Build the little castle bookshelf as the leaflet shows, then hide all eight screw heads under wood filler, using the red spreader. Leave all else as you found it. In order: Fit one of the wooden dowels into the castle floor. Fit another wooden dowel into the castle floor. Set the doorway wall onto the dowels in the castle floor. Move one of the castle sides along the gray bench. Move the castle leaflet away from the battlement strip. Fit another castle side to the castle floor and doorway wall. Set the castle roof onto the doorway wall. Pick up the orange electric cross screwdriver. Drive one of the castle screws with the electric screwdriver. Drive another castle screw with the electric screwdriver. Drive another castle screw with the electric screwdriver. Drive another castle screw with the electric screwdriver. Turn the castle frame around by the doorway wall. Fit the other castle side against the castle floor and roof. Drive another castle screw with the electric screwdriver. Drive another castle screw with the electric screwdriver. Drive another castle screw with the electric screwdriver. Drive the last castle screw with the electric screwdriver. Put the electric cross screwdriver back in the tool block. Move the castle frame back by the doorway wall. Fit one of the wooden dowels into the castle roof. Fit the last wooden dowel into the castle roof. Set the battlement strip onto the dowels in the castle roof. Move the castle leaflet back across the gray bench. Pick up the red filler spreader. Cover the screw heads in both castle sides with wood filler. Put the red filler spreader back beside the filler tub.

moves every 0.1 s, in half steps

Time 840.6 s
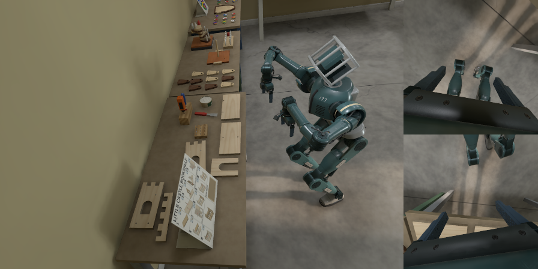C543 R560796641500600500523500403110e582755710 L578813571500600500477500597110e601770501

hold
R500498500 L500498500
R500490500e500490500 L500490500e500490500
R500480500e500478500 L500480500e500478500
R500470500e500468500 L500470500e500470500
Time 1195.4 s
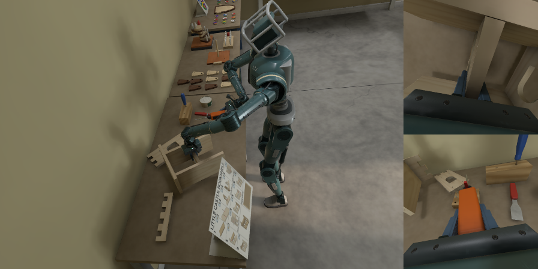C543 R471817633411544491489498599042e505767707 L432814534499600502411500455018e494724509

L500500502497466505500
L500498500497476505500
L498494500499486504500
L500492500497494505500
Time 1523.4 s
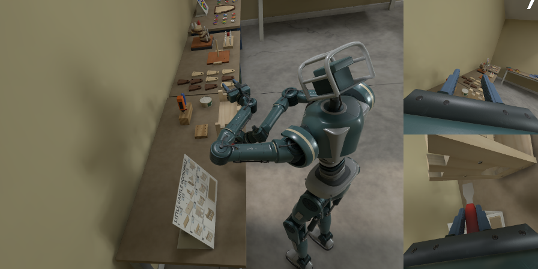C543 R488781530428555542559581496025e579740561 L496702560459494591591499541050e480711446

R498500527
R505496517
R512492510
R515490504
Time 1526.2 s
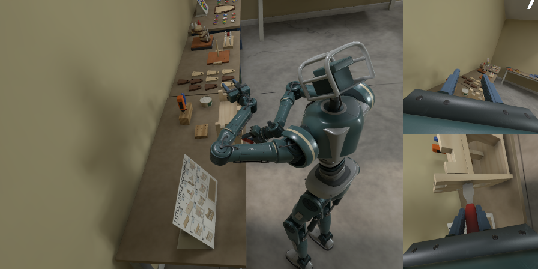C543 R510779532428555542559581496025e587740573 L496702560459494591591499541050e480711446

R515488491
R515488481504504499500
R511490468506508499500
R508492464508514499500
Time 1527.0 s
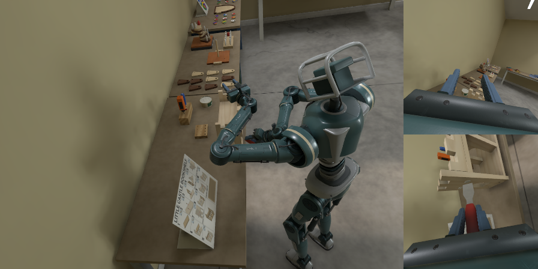C543 R514776526432553551559580496025e582742566 L496702560459494591591499541050e480711446

R502500500497496496500 L500480500
R504502499497492492500 L500458498
R509504503495486485500 L502434500
R511506502494480477500 L500420500e510460500
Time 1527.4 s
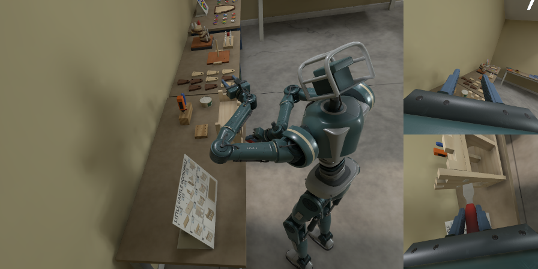C543 R515776526433558545564576498025e583741568 L496694560459494591591499541050e481707446

R513508504493476473500 L500426500
R515508504491476471500 L500446500
R517508505491476471500 L500472500
R517508505493474473500
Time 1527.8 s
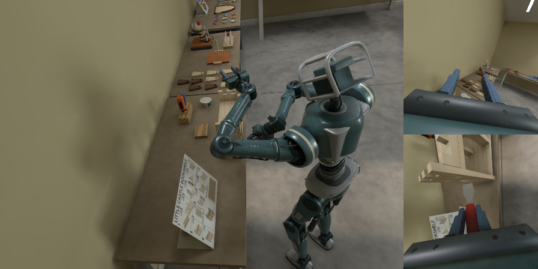C543 R518778527440574530579561506025e588739575 L496682560460494591591499540050e482702447

R517508507493474473500 L500498500
R519506507491476471500
R520506509489476471500
R522508512489474473500
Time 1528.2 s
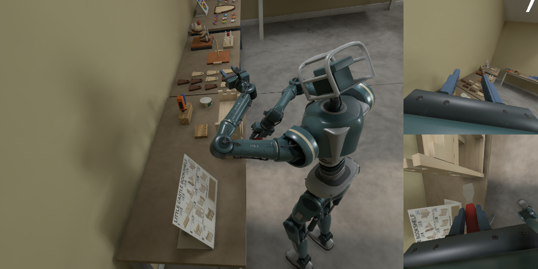C543 R522780528453587514588544519025e593738580 L496682560460494591591499541050e482702447

R525508514488472478500
R525506516484474480500
R527506518479476485500
R530506521474476490500
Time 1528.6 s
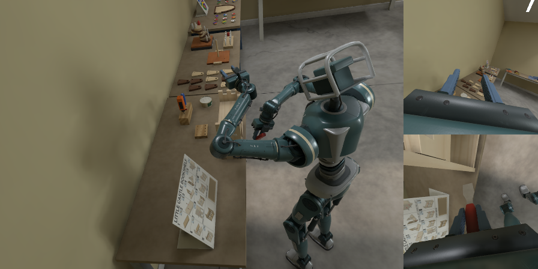C543 R527781531465594495589534531025e600739585 L496682560460494591591499540050e482702447

R531506525469478497500
R531504527468482501500
R534504531466482504500
R536504534466482504500
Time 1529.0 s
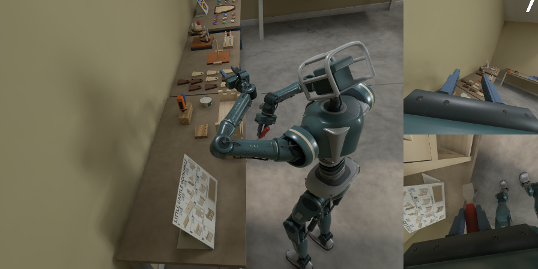C543 R534782537468589468583542535025e615747592 L496682560460494591591499540050e482702447

R538504542467488510500
R539504548470494515500
R542504554475502520500
R541502560478508526500
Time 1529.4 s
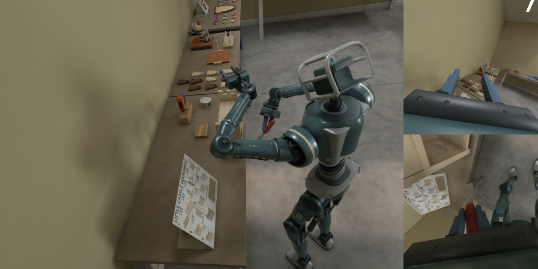C543 R543783547462576448576558528025e635755595 L496682560460494591591499540050e482702447

R539502562481514530500
R537504563485518531500
R535502561487518531500
R535502563487518529500
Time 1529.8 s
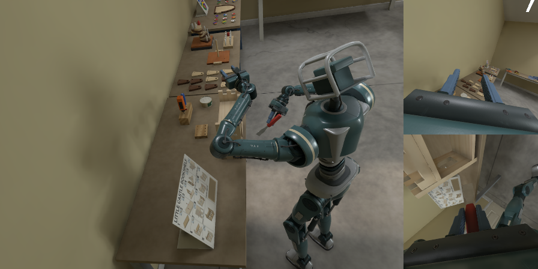C543 R551783560440558445563576512025e658760593 L496682560460494591591499540050e482702447

R535504565489520528500
R536504567492524526500
R536506567499528518500
R533506565506532513500
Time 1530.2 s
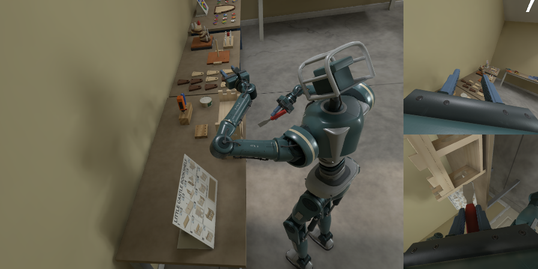C543 R559784574422543454549587498025e675760587 L496682560460494591591499540050e482702447

R531506564512534508500
R531508564513536506500
R533508563513536506500
R533508565513536506500
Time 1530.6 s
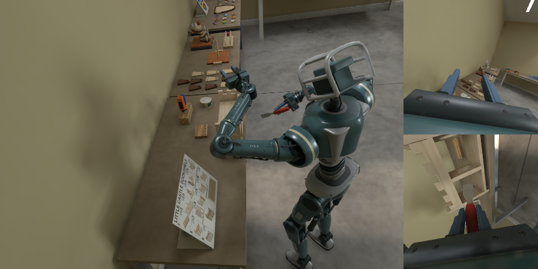C543 R566786588411541480543590494025e687754583 L496682560460494591591499540050e482702447

R533508565513536504500
R533510563513536502500
R528508556510532500500
R524506547508526499500e516496489
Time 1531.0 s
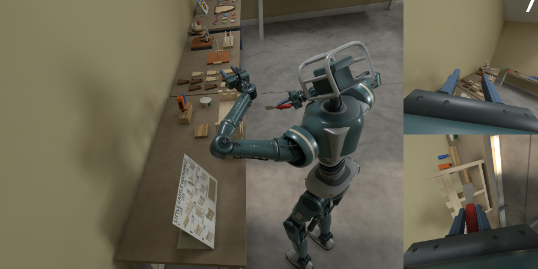C543 R572788601409540508540591492025e693747582 L496682560459494591591499541050e482702447

R523506543508524497500e514524477
R526510548509526490500e513542469
R532512557508530486500e509540472
R534514559507532481500e503532481
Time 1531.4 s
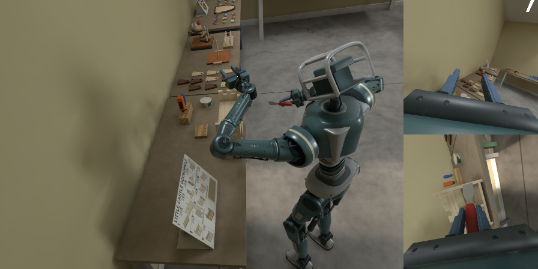C543 R578790612415545527543589489025e696753576 L496682560460494591591499540050e482702447

R534514557506530475500
R531512553505530473500
R531512550505528473500
R530514548504528473500
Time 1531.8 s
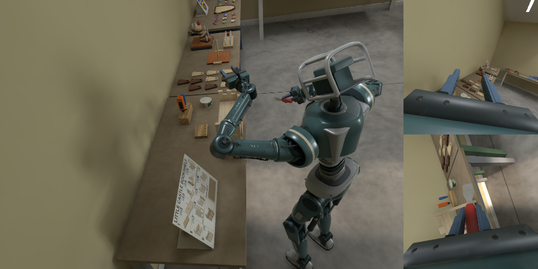C543 R585792623433558546557581482025e694758575 L496682560459494591591499541050e482702447

R528512546504526473500
R528514544499524472500
R529514542495520470500e468500526
R529516540488516467500e465492530
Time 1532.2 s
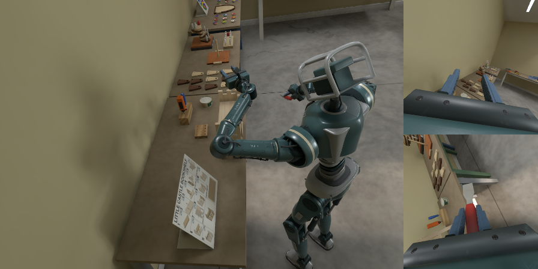C543 R591795633455569556568568471025e687761579 L496682560459494591591499541050e482702447

R529516538482512468500
R524516532479508469500
R523514529477506469500
R520512525475504472500
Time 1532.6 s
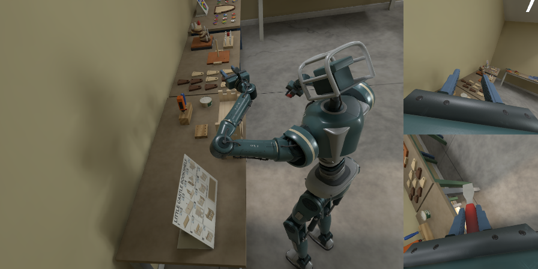C543 R597798640477585547578545457025e678761585 L496682560459494591591499541050e482702447

R520512525473502472500
R520512525473502472500
R518510523473502474500
R517510519473502474500
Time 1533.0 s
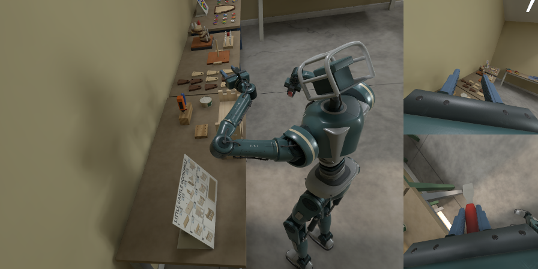C543 R601801645496596528584519449025e667760590 L496682560459494591591499541050e482702447

R517508517476502476500
R513506514483502481500
R508504509488502488500
R505502505
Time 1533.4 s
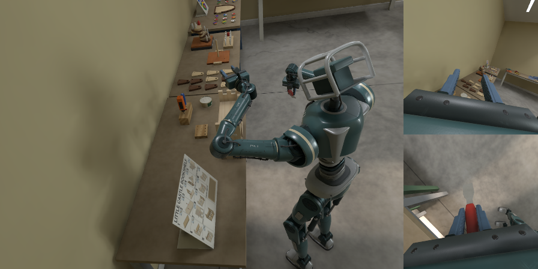C543 R604802648510599514585499447025e657758594 L496682560459494591591499541050e482701447

R502500502500500498500
hold
hold
hold
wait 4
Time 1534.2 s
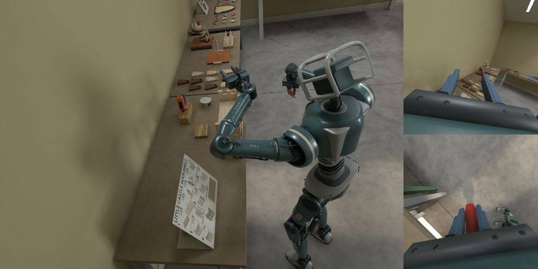C543 R604802648511599513585498447025e656758594 L496682560459494591591499541050e482702447

B501499502
B506496509
B513491520
B521486533
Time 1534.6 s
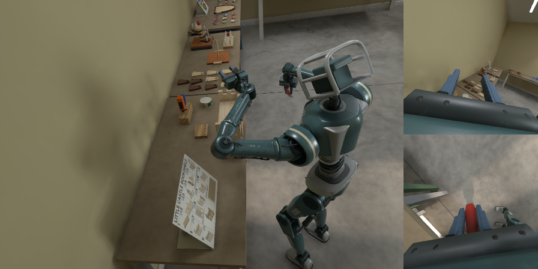C543 R598802652510598514587498450025e653758598 L493682559456494589590499544050e483702446

B528481543
B534477552
R500500500 B540474561
B544472568
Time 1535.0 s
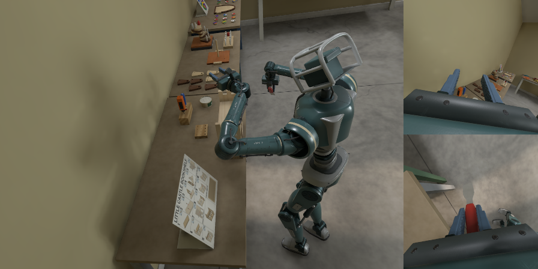C543 R567802666508599515594498465025e633758620 L479682558442494581581499558050e487702444

B548470574
B550469577
B552468580
B552468579
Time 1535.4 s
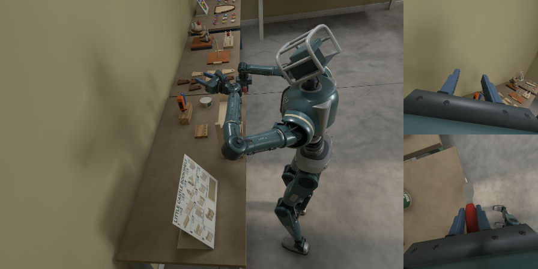C543 R521802677504599517599498488025e596758647 L460682551425494565566499575050e494702443

B551468577
B549469574
B545472569
B540475562
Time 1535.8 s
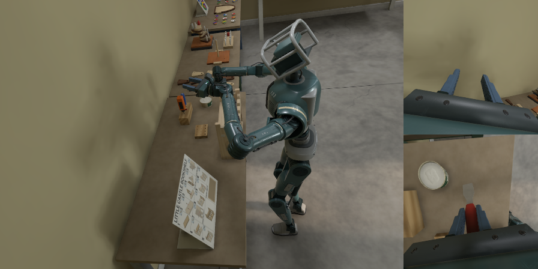C543 R477803678501599517600498509025e555758664 L444682542412494548548499588050e501702443

B535477555
B529480546
B522485535
B515490523
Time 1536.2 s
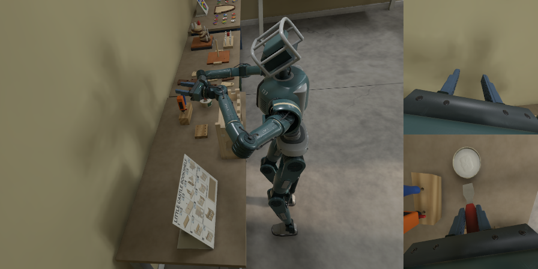C543 R451803673498599517598498522025e528758670 L436682535407494536537499593050e506702444

B507495512
hold
hold
hold
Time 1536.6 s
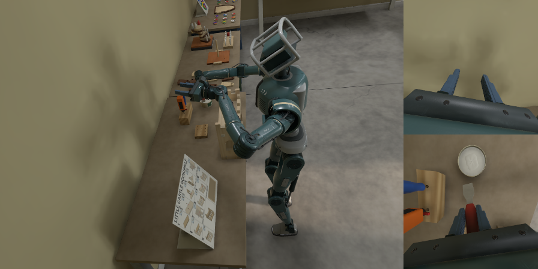C543 R449802672498599517597498523025e524758671 L436682533407494535535499594050e506702444

hold
R499500504
R504500522
R506500546
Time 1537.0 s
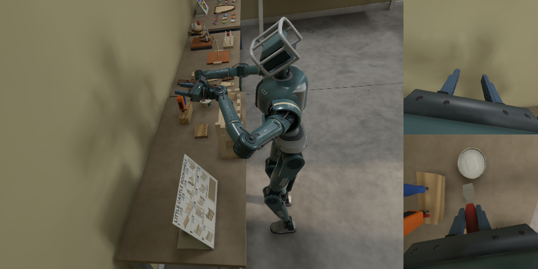C543 R449802675498599517597498523025e524757671 L436682533407494535535499594050e506702444

R509500576
R510500596
R510498585
R508498561500498500500
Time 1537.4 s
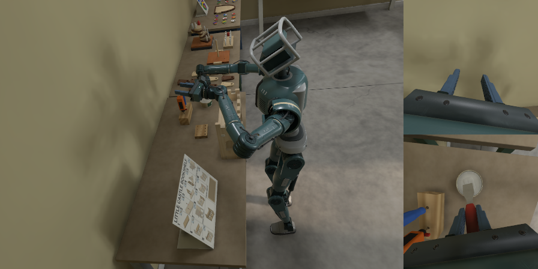C543 R451802693498599516597498523025e527754675 L436682534407494535535499594050e506702444

R503500532
hold
hold
hold
hold
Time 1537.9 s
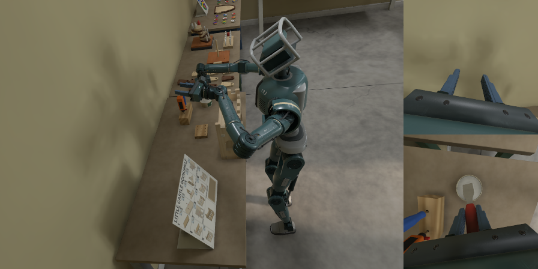C543 R452802695498599516597498524025e527753675 L436682533407494535535499594050e506702444

R500512498
R500528498
R500540498
R501544496
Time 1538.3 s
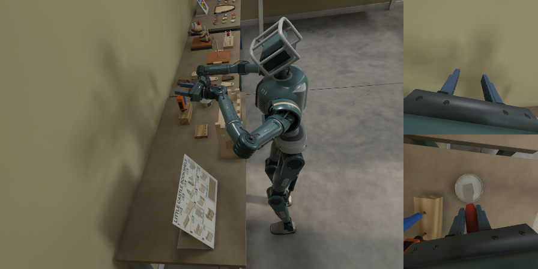C543 R452808695498599516597498524025e527755674 L436682533407494535535499594050e506702444

R502532489
R504518485
R503508481
R507508479
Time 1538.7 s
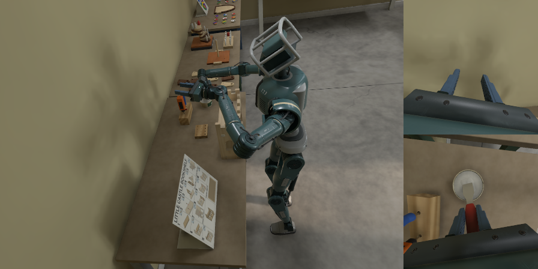C543 R452812692497598517597498524025e528757674 L436682533407494535535499594050e506701444

R507506479
R505498479
R503478483
R503458491
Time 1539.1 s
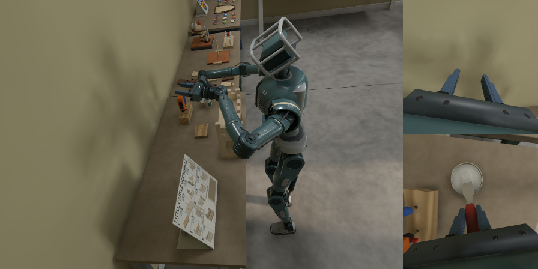C543 R453811688498599517597498524025e529758675 L436682533407494535535499594050e506702444

R501458496
R500470498
R500484498
R500494500
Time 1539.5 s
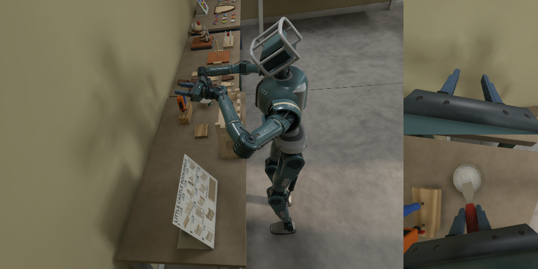C543 R453805687498599517597498524025e529755676 L436682533407494535535499594050e506702444

hold
hold
R500500514
R503500530
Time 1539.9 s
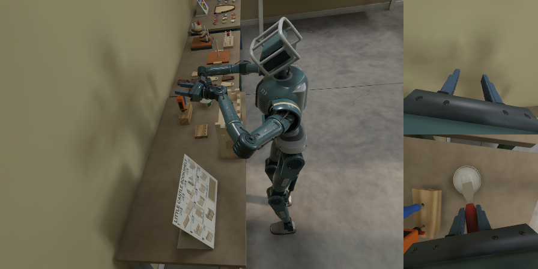C543 R454805690498599516597498524025e529755676 L436682533407494535535499594050e506702444

R505500554
R508500574
R510498583
R509498580
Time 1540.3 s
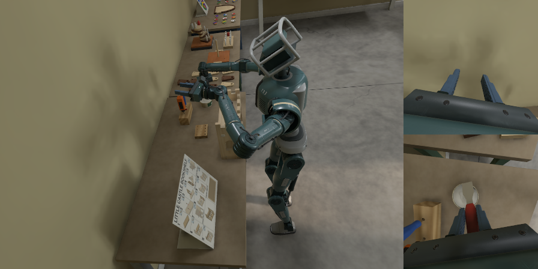C543 R455804705498599516597498524025e529753677 L436682534407494535535499594050e506702444

R506498562
R505500540
R501500520
hold
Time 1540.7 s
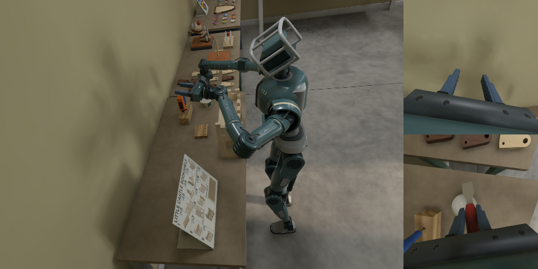C543 R456804712498599516597498524025e527750677 L436682533407494535535499594050e506702444

R500500500
hold
hold
hold
B498502497
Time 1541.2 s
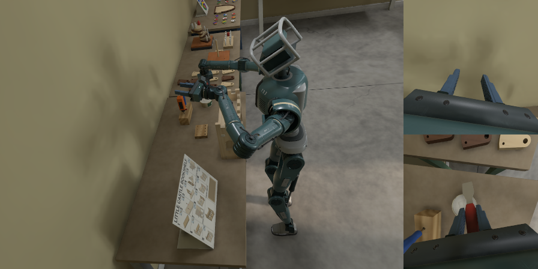C543 R456805712498599516597498524025e527750677 L436682533407494535535499594050e506702444

B493505490
B486510479
B479516467
B473522457
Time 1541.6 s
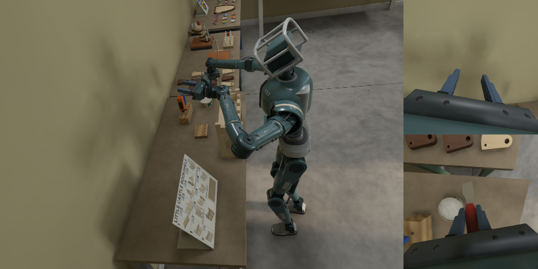C543 R474805715499599516599498516025e539750675 L440682538409494542542499591050e505702443

B467527448
B462531440
B458534433
B456537428
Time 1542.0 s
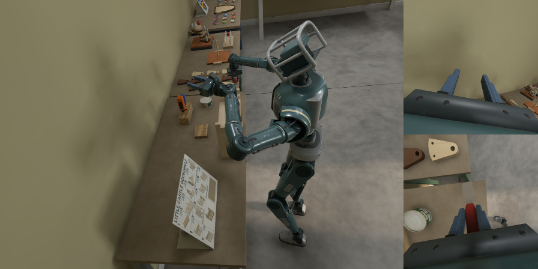C543 R520805714502599516600498498025e574750664 L454682547419494558558499581050e500702442

B453540424
B452540423
B452540422
B453540423
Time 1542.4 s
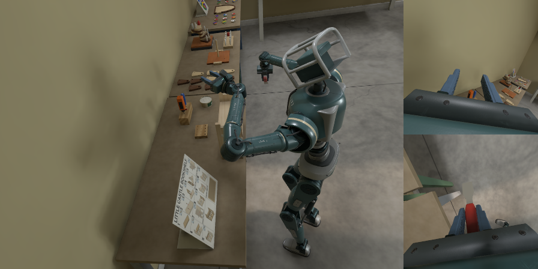C543 R575804702506599515597498475025e617751640 L473682554434494575575499566050e493702441

B455538427
B458535432
B462532438
B467528446
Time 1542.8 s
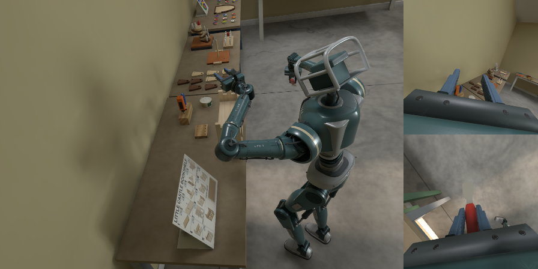C543 R619804681508599514590499456025e649751612 L490682556450494587587499550050e487701442

B472523455
B478517465
B485511476
B492506487
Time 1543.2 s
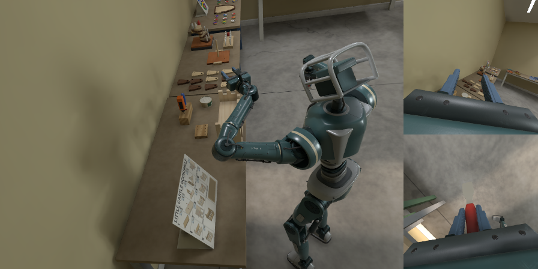C543 R638804668510599513585499448025e663751594 L498682556459494591591499541050e484701443

hold
hold
hold
hold
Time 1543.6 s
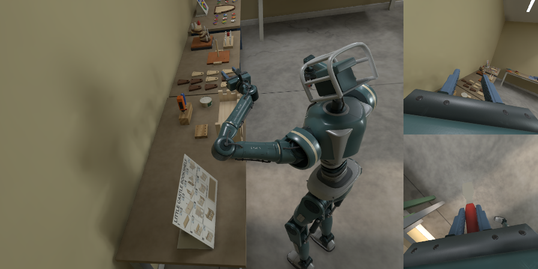C543 R639805668510599513585498448025e664750593 L497682557459494591591499541050e484702443

hold
hold
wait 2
Re505490503
Re509480505
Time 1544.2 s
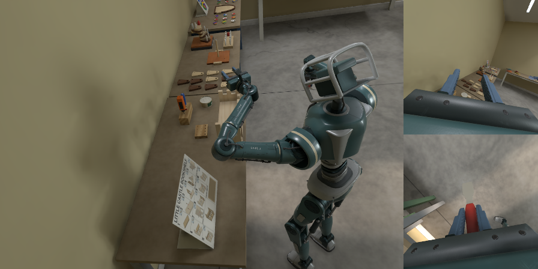C543 R639804668510599513585498448025e664750593 L497682557459494591591499541050e484702443

Re511474504
Re507472507
Re505476505
Re505476505
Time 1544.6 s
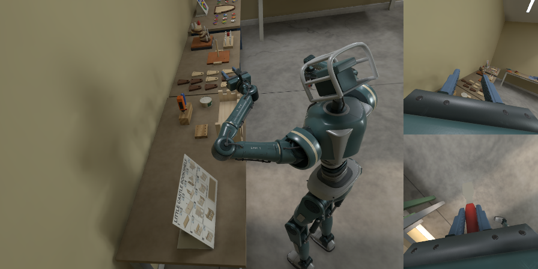C543 R639805668510599513585498448025e666744594 L498682557459494591591499541050e484701443

Re505474505
R500498500e503474506
Re501476504
Re499480504
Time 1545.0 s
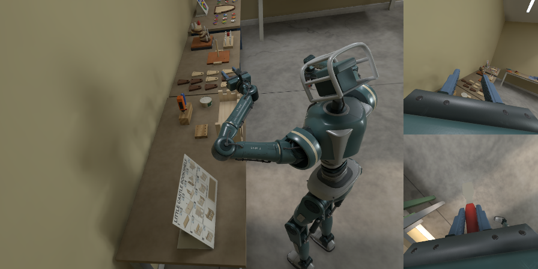C543 R639804668510599513585498448025e667739595 L498682557459494591591499541050e484701443

Re499480504
hold
hold
hold
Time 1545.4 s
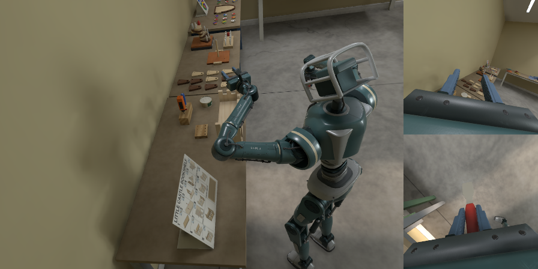C543 R639804668510599513585498448025e667736596 L497682557459494591591499541050e484702443

R497482492
R491462483
R485434470
R478414457
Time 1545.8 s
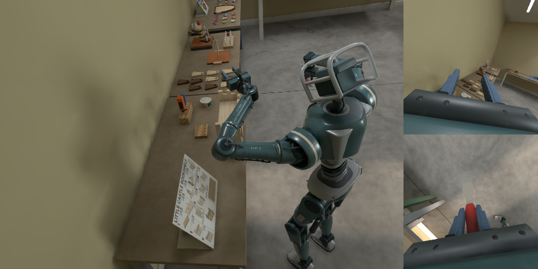C543 R636795664510599513585499448025e671733595 L498682557459494591591499541050e484702443

R473406450
R470410444
R465418437
R460424432498498500500
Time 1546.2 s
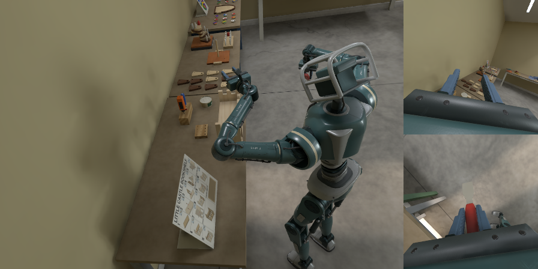C543 R630776651510599514585499448025e678727592 L498682557459494591591499541050e484702443

R453434427498496502500
R448442422499494506500
R446452422500490510500
R445462424500484514500
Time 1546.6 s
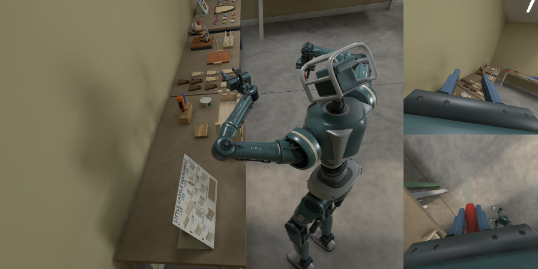C543 R619764635504599515588503453025e680725591 L497682557459494591591499541050e484702443

R443472427501478520500e520490488
R441478427502474526500
R441482427503474528500
R438486423502472526500
